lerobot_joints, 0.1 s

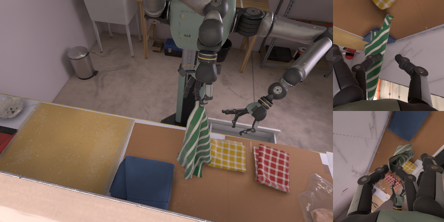R joints 142 -5 -121 78 -60 34 -39, 613 68 1412, 41 4 -91, -75 -55 -36, 0, tips 0 -8 145, 23 78 145, 0 7 149, -23 85 142. L joints 88 87 -103 126 -31 -1 -11, 516 269 1159, 52 -52 -68, 70 71 0, 30, tips 0 25 145, 23 -103 129, 0 -23 147, -23 -102 129. Torso joints 924. Base. Camera 1103 48 1979, -59 -13 -79, -22 98 1
{"right_j1.pos": 141.5, "right_j2.pos": -4.6, "right_j3.pos": -120.8, "right_j4.pos": 78.0, "right_j5.pos": -59.8, "right_j6.pos": 33.6, "right_j7.pos": -38.8, "right_grip.pos": 0, "right_thumb_x.pos": 0.0, "right_thumb_y.pos": -7.6, "right_thumb_z.pos": 145.4, "right_index_x.pos": 23.0, "right_index_y.pos": 78.1, "right_index_z.pos": 145.1, "right_middle_x.pos": 0.0, "right_middle_y.pos": 7.5, "right_middle_z.pos": 148.6, "right_ring_x.pos": -23.0, "right_ring_y.pos": 85.1, "right_ring_z.pos": 142.5, "left_j1.pos": 88.5, "left_j2.pos": 86.8, "left_j3.pos": -102.7, "left_j4.pos": 126.0, "left_j5.pos": -31.3, "left_j6.pos": -1.0, "left_j7.pos": -10.6, "left_grip.pos": 24, "left_thumb_x.pos": 0.0, "left_thumb_y.pos": 24.6, "left_thumb_z.pos": 145.0, "left_index_x.pos": 23.0, "left_index_y.pos": -102.7, "left_index_z.pos": 129.0, "left_middle_x.pos": 0.0, "left_middle_y.pos": -22.8, "left_middle_z.pos": 146.8, "left_ring_x.pos": -23.0, "left_ring_y.pos": -102.4, "left_ring_z.pos": 129.4, "t1.pos": 924.1, "forward.pos": 0.0, "left.pos": 0.0, "turn_left.pos": 0.0}

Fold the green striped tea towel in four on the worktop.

{"right_j1.pos": 141.6, "right_j2.pos": -4.5, "right_j3.pos": -120.8, "right_j4.pos": 78.0, "right_j5.pos": -59.8, "right_j6.pos": 33.7, "right_j7.pos": -38.8, "right_grip.pos": 0, "right_thumb_x.pos": 0.0, "right_thumb_y.pos": 18.0, "right_thumb_z.pos": 130.0, "right_index_x.pos": 23.0, "right_index_y.pos": 78.4, "right_index_z.pos": 145.1, "right_middle_x.pos": 0.0, "right_middle_y.pos": -32.6, "right_middle_z.pos": 121.4, "right_ring_x.pos": -23.0, "right_ring_y.pos": 88.0, "right_ring_z.pos": 140.2, "left_j1.pos": 88.5, "left_j2.pos": 86.8, "left_j3.pos": -102.6, "left_j4.pos": 126.0, "left_j5.pos": -31.4, "left_j6.pos": -1.0, "left_j7.pos": -10.6, "left_grip.pos": 24, "left_thumb_x.pos": 0.0, "left_thumb_y.pos": 25.2, "left_thumb_z.pos": 144.9, "left_index_x.pos": 23.0, "left_index_y.pos": -103.2, "left_index_z.pos": 129.3, "left_middle_x.pos": 0.0, "left_middle_y.pos": -23.4, "left_middle_z.pos": 147.0, "left_ring_x.pos": -23.0, "left_ring_y.pos": -102.1, "left_ring_z.pos": 128.8, "t1.pos": 924.1, "forward.pos": 0.0, "left.pos": -0.1, "turn_left.pos": 0.0}
